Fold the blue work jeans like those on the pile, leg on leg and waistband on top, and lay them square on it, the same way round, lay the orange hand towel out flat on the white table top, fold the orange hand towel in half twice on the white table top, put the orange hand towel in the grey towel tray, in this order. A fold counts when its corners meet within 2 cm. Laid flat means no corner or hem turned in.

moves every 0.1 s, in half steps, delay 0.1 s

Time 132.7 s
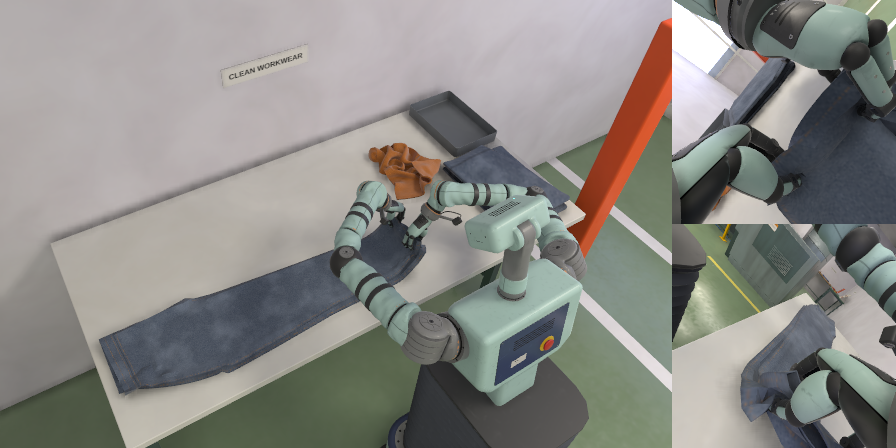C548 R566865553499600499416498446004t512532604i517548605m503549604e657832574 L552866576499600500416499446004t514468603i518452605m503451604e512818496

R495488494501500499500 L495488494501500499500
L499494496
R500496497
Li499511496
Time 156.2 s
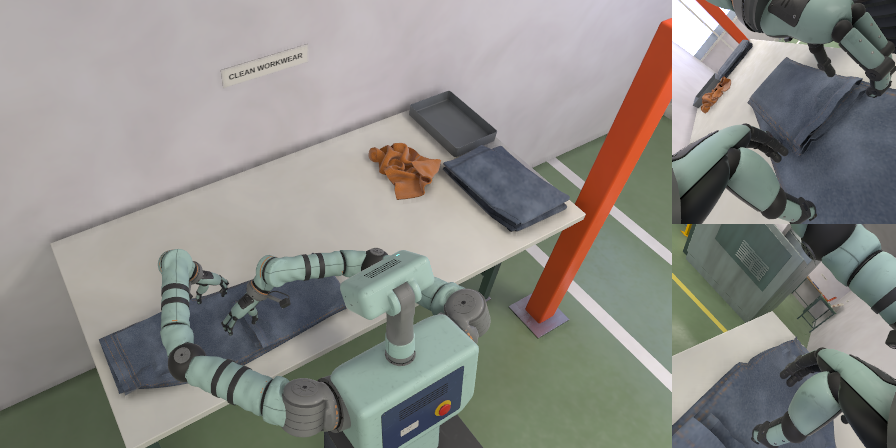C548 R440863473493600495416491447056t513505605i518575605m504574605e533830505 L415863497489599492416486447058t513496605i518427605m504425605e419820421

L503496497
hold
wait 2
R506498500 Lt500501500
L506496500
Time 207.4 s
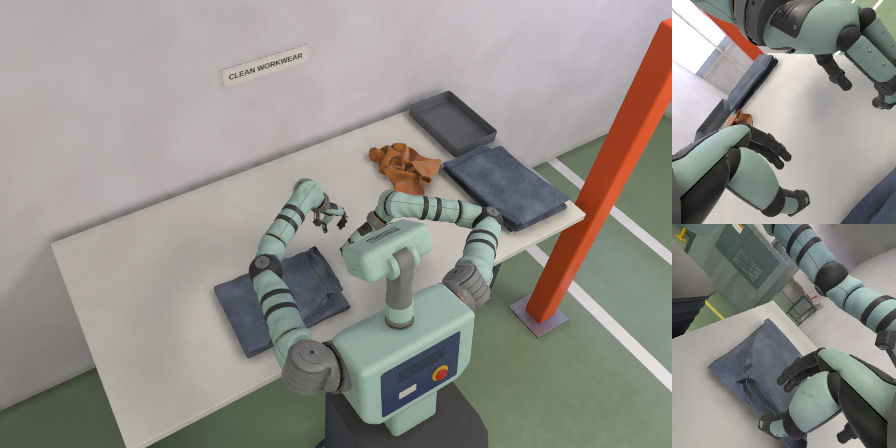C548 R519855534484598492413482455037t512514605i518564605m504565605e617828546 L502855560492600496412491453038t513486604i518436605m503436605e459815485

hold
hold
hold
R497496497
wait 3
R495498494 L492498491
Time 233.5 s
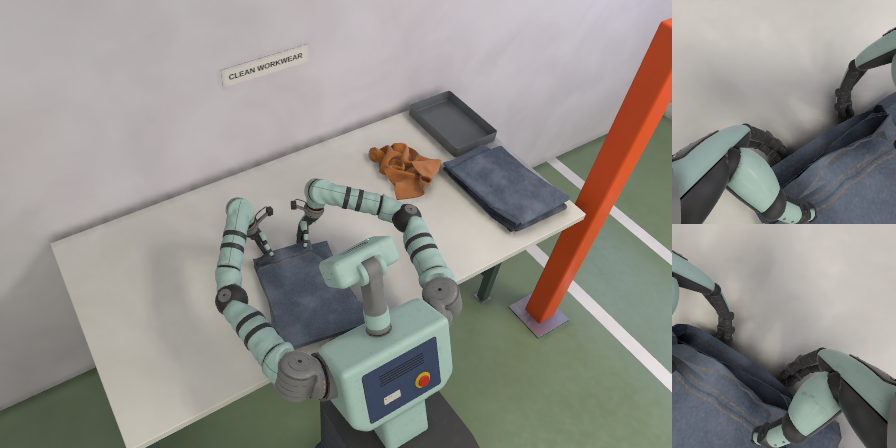C548 R478879562492567426474570566060t513503604i518576605m504574605e560844561 L452879552555567451526430434060t513498604i518424605m504426605e433850485

R505500487m499504501 L505500487m499495501
R505500487 L505500485m499495501
R505500487 L505502485m499495501
R506500486m499505500 L505502487m499495501
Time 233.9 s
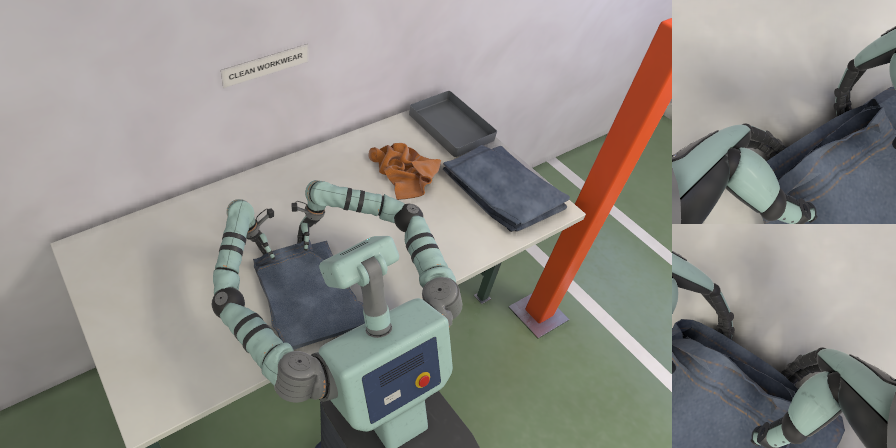C548 R479879559492567426474570566060t513503604i518576605m504575605e562844562 L453879549555567451526430433061t513498604i518424605m504425605e431851483

R505500487 L505502487m499494501
R503500489 L505502487
R503500489m499505501 L503502489m498494500
R503502492 L503502492
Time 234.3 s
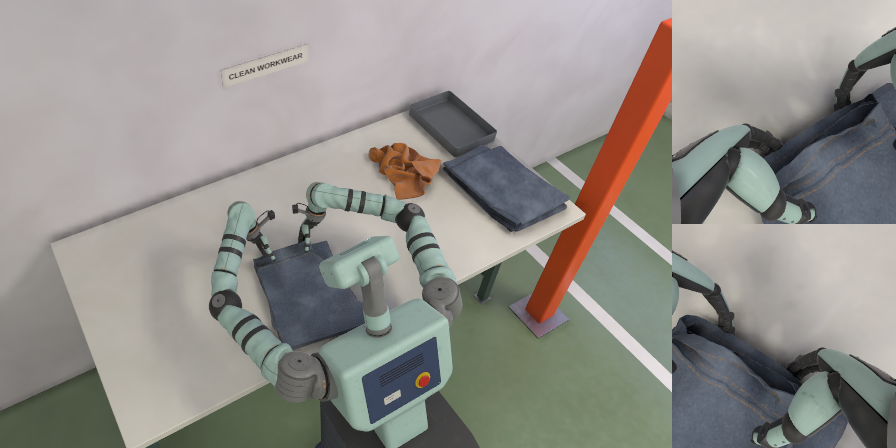C548 R479879557492567426474570567061t513503604i518576605m504576605e563843562 L454879548555568451526430433061t513498604i518424605m504425605e429851481

R503502494 Lm498494500
hold
hold
Rm498504500
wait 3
Lm499494501
hold
L502504493
R503502494m498505501
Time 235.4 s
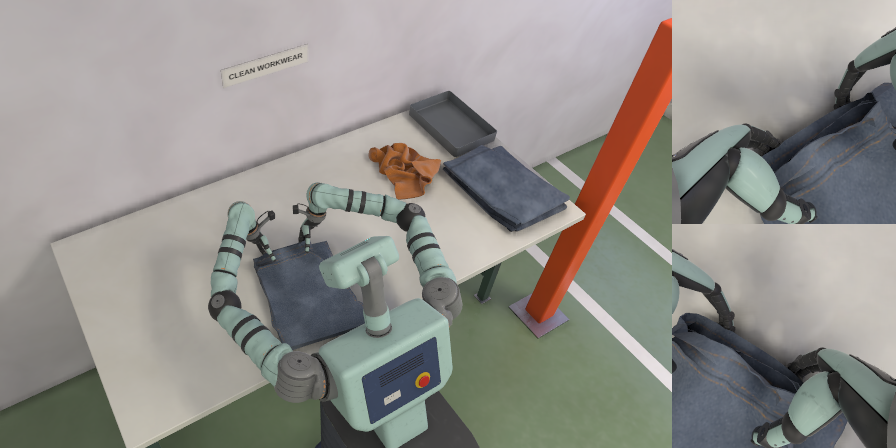C548 R480879557492567426474570567061t513503604i518576605m504576605e563843562 L454879547555568451526430433062t513498604i518423605m504423605e429851481

R503502492 L502504493
R503502492 L503504492
R505502490 L503504489m498495501
R503502489 L505504487
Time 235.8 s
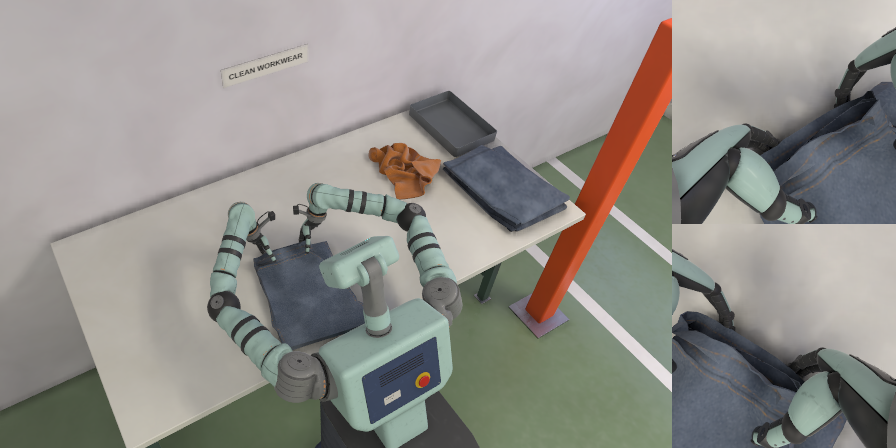C548 R480879556492567426474570567061t513503604i518576605m503577605e564843562 L454879547555568451526430433062t513498604i518423605m504423605e428851480

R505502487m499504500 L505504487
R505502487 L504502486
R505502487 L505502485
R506502486m499503500 L506502486
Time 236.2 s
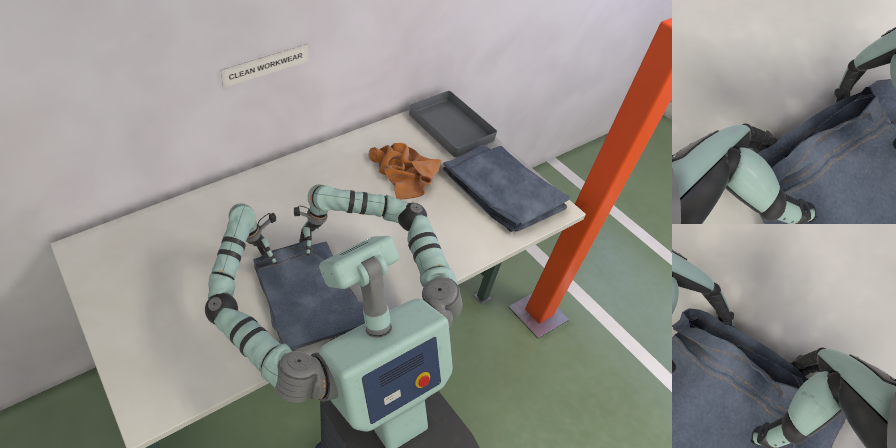C548 R481879555492567426474570567062t513503604i518576605m503577605e565843562 L455879545555568451526430433062t513498604i518423605m503423606e427852479

R506502486 L505502487i499501500m499496500
R505502487 L505502487
R503500489m499502501 L503502489
R502500490 L503502492i500501500
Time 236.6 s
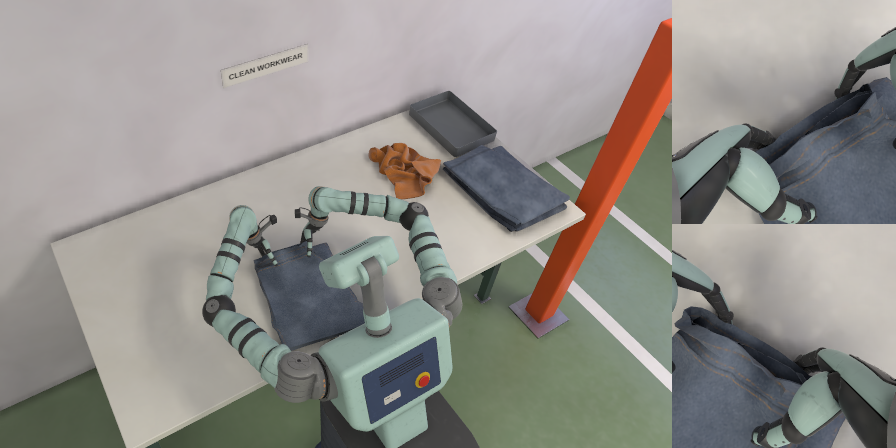C548 R482879553492567426474570567062t513503604i518577605m503578605e566843563 L456878543555568451526430433062t513498604i517423605m503422606e426852477

L503502492
R503502494 Lm499498499
Rm500501500
hold
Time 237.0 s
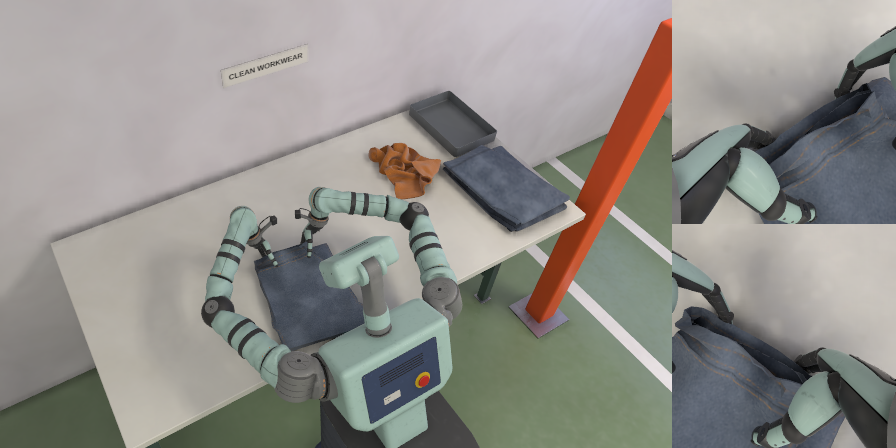C548 R482878552492567426474570567062t513503604i518577605m503577606e566843563 L456879542555567451526430433062t513498604i517424605m503422605e425852476

Lm500498500
R502500496
Lm500499501
R502498496 L502500496
R502496496i499499500 L502496496
R502494496m500501501 L502494496i501501500
R503490494m500500501 L503490494
R503488494m500499500 L503488494m500501500
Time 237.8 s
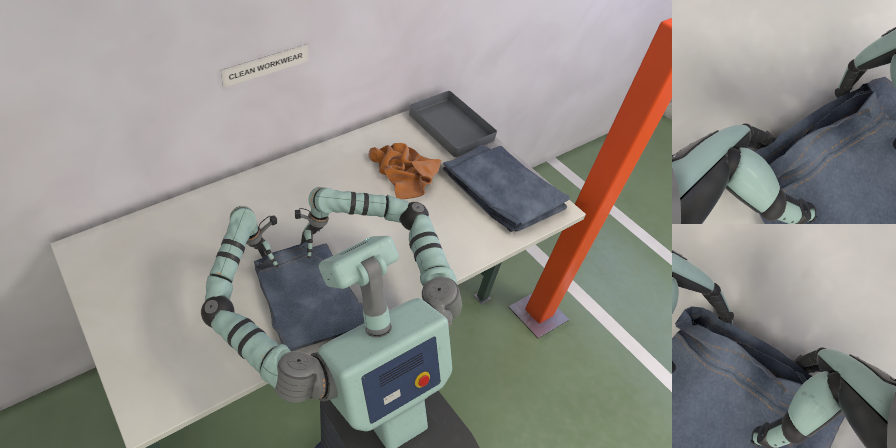C548 R482878552492567426474570566062t513503604i517576605m503578606e566842563 L456878542555567451526430434062t513498604i518424605m503422605e425852476

R503486492m500498500 L502486493
R503486492 L503486492
R503486494m500498500 L505486493m500502500
R503486494 L503486492i499500501
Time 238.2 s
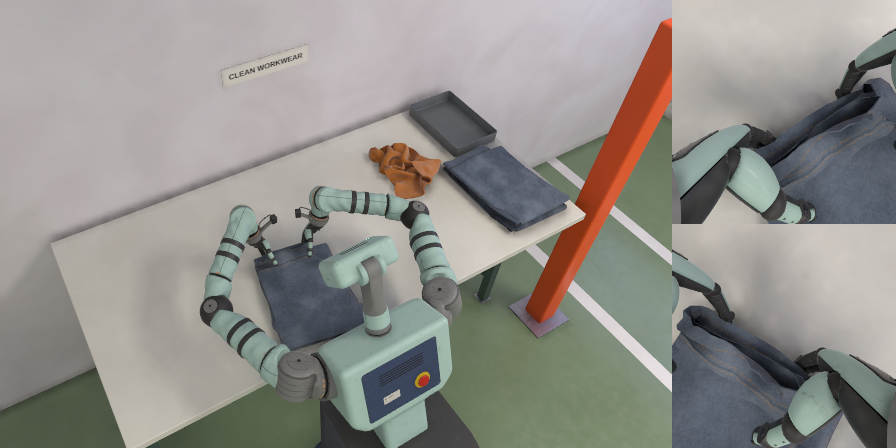C548 R482876551492567426474570566062t513503604i517576605m503578606e566841563 L456876541556567451526430434062t513498604i518424605m503422605e424850476

R503488492i501500500m500498499 L503486492
R505488490m500498499 L503488492
R505488490m500498499 L505490490
R505492490 L505492490
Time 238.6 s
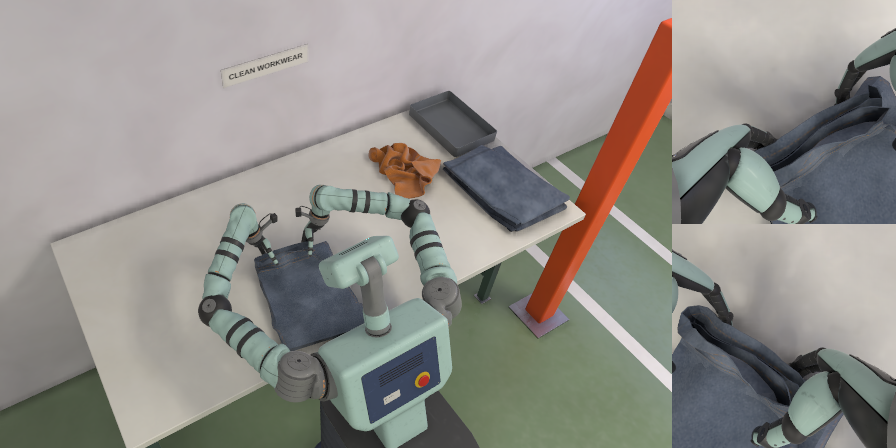C548 R483874549492567426474571566061t513503604i518576605m503577605e567839563 L457874540556567451526430434062t513498604i518423606m503423605e424848475

R505494490m500498500 L503494489
R505494487 L505494487i500501499
R506494486 L505494487
R506496489 L505496487
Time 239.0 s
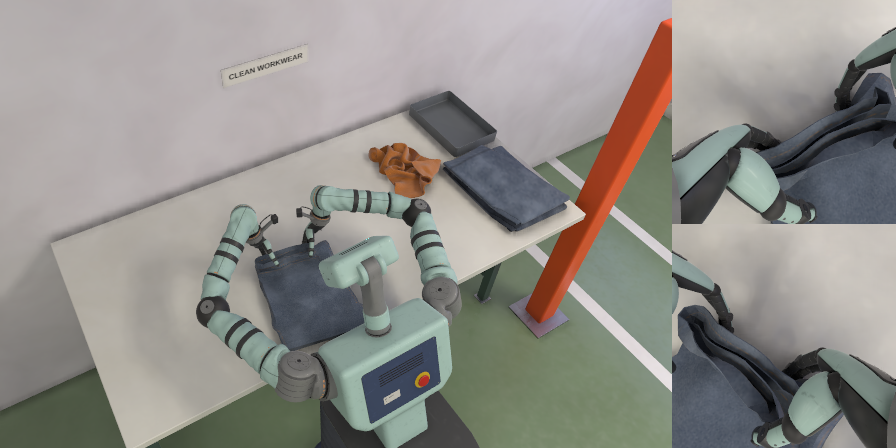C548 R483872547492567426474571566061t513503604i518576605m504576605e568839563 L457873538556567451526430434062t513498604i518424606m503423605e422848473

R505496490 L506496489
R505498490 L505498490m500501500e503510506
R503498492 L503498492
hold
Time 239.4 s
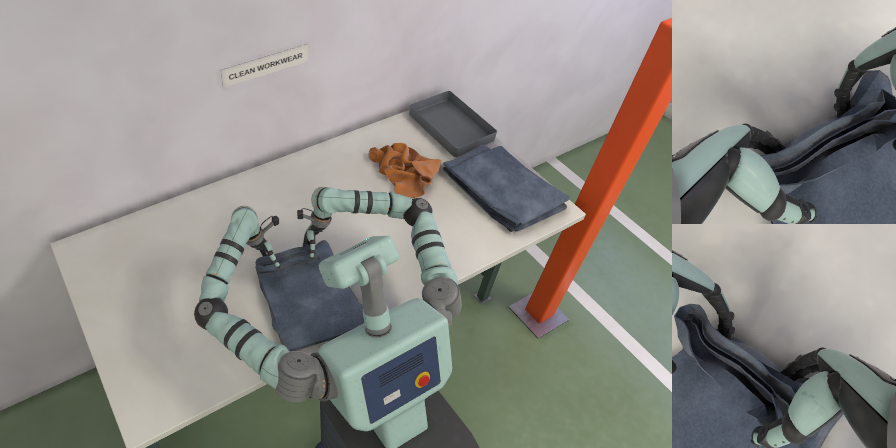C548 R484872546492567426474570566061t513503604i518576605m504576605e568838563 L458872536556567451526430434061t513498604i518424605m503423605e422848472

Rm500499501
hold
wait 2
R502498496503500500500 Li500499500m500501499
R503498494507500502500m499499500
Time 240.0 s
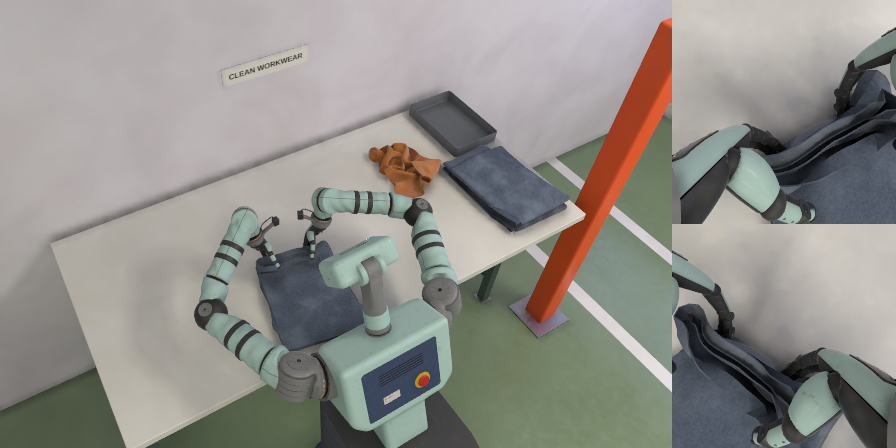C548 R484872545492567426474571566061t513503604i518576605m504576606e568838563 L458872535556567451526430434061t513498604i518424605m503424605e421849472

R505498493511500503500
R505500493514500506500
R503500492518500508500m500499499
R503500492521500508500 Li500500501m500500501
